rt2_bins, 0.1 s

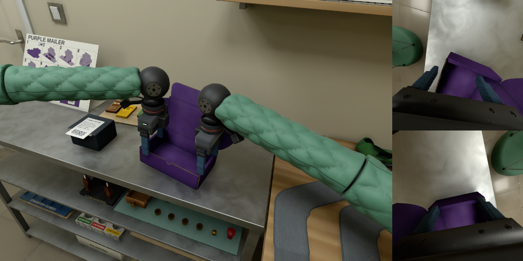R 764 -6 77, 0 0 -100, -99 13 0, 90. L 761 180 93, 0 6 -100, 100 3 0, 89. Base. Camera 242 -136 563, 78 26 -57, 35 -94 5

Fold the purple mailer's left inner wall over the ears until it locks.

0 128 128 128 128 128 128 46 134 132 127 125 128 117 49 128 128 128
